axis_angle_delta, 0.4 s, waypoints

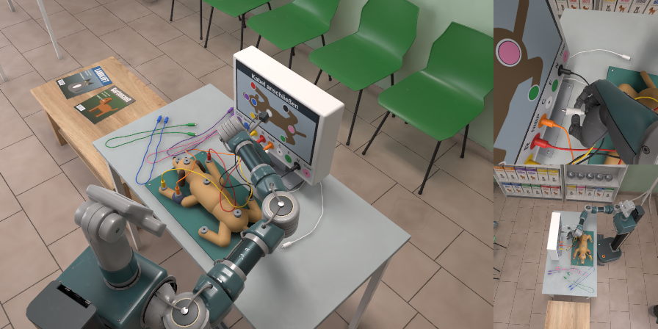R 695 -9 148, 67 21 -72, -26 -83 -49, 2, tips 15 34 106, 19 58 108, 6 45 63, -10 43 56, -22 42 51. Base. Camera -204 -468 1209, 58 34 -74, 51 -86 0

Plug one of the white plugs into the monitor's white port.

position: 2.7 -0.9 -4.2; rotation: -0.74 -0.15 0.65 1.1; gripper: 0.0; thumb: 0.2 1.0 -0.5; index: 0.2 -1.1 -0.7; middle: 0.0 0.0 0.0; ring: 0.0 0.0 0.0; little: 0.1 -0.1 0.1
base: 0.0 0.0 0.0
